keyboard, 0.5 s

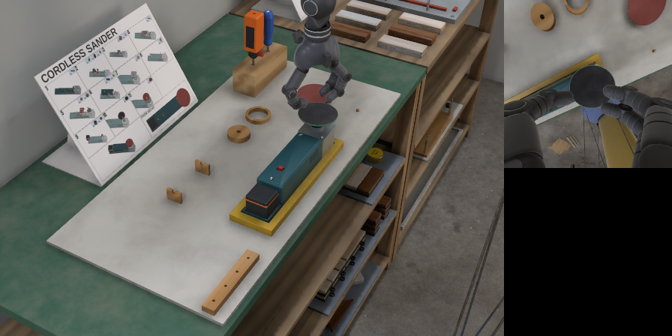R 146 992 1466, 2 100 1, 87 -3 50, 45, tips 0 -35 160, 15 32 160, -15 32 160. Base. Camera 1158, 0 63 77, 100 0 0

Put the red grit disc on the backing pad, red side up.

> x2 thumb 0 -2 1
